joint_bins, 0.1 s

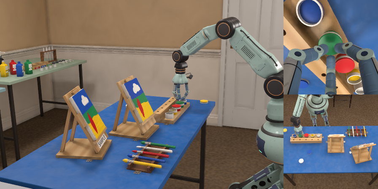R joints 35 31 85 7 55 -144, 440 -320 81, 0 -1 -100, -26 97 -1, 14, tips 0 -13 147, 14 8 147, -14 8 147. Torso joints 177. Base. Camera 427 1634 608, 12 -96 -25, -99 -12 -1

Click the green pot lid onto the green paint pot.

128 128 128 128 128 128 13 128 129 128 128 128 128 127 128 128 128 128 128 128
